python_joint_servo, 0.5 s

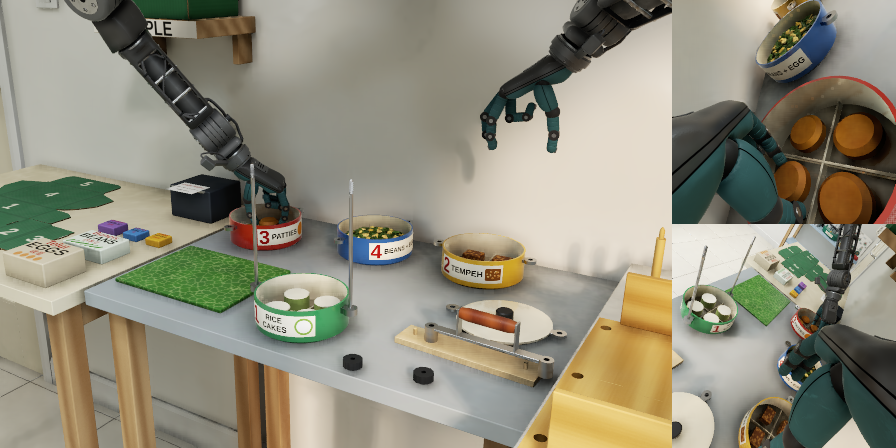R joints -1 72 -34 121 90 -56 -71, 301 -253 1038, 1 -2 -100, -12 99 -2, 77, tips 15 0 124, 24 90 126, 6 94 125, -10 40 66. L joints 21 52 -79 73 -38 10 66, 371 304 789, 13 5 -99, -48 88 -2, 26, tips 15 -18 124, 15 -74 126, 7 -44 69, -10 -41 61. Torso joints 604. Base. Camera -814 -603 1294, 80 50 -33, 53 -85 0
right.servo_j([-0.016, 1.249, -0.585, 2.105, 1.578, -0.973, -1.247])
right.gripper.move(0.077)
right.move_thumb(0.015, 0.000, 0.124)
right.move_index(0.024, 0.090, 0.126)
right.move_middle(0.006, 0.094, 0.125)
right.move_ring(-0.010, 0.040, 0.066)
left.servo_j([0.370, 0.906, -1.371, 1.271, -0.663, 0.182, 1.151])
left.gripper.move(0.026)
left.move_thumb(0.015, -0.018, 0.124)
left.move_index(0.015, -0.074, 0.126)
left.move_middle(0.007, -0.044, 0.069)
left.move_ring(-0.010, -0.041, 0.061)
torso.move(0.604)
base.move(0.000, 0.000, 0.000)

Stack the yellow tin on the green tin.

right.servo_j([0.255, 0.824, -0.881, 1.826, 1.248, -1.323, -1.566])
right.gripper.move(0.034)
right.move_thumb(0.015, 0.023, 0.124)
right.move_index(0.024, 0.068, 0.126)
right.move_middle(0.006, 0.070, 0.125)
left.servo_j([0.504, 1.077, -1.532, 1.494, -0.661, 0.108, 1.280])
left.gripper.move(0.029)
left.move_thumb(0.015, -0.016, 0.124)
left.move_index(0.015, -0.076, 0.126)
left.move_middle(0.007, -0.044, 0.073)
left.move_ring(-0.010, -0.040, 0.065)
